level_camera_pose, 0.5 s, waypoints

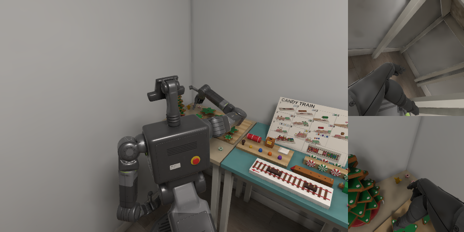R 129 714 1436, -37 93 7, 21 1 98, 69, tips 15 -11 123, 15 103 125, 6 44 74, -10 40 66, -22 39 59. L -80 1177 915, 96 23 15, 22 -33 -92, 96, tips 15 12 123, 21 -106 124, 4 -106 125, -13 -107 122, -28 -104 102. Base. Camera 1670, -3 49 87, 100 6 0
R532679609463593507521501598069t500500500i500500500m500500500r500500500l500500500 L480794479596523515522467408096t500500500i500500500m500500500r500500500l500500500 B500500500

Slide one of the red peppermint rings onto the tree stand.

R548694649464591520548500588070i500501500m500500499l501500501 L480794479596522515522467408096
